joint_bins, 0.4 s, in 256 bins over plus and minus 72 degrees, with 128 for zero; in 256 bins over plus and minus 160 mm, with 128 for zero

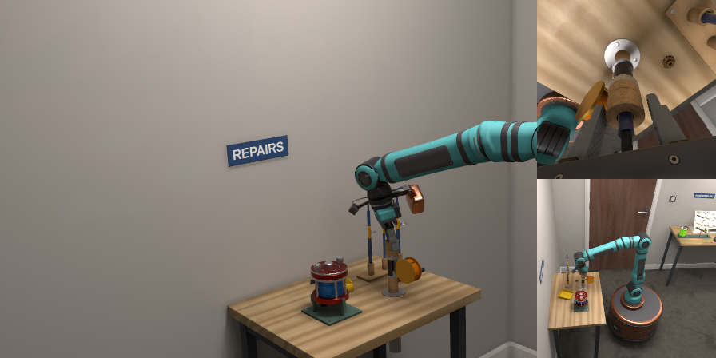R joints -19 -3 110 -9 82 135, 566 133 154, -10 -20 -97, 91 -41 -1, 48. Base. Camera -817 1087 722, 90 -37 -20, -40 -92 -8

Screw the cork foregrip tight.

127 122 134 124 111 53 111 128 128 128
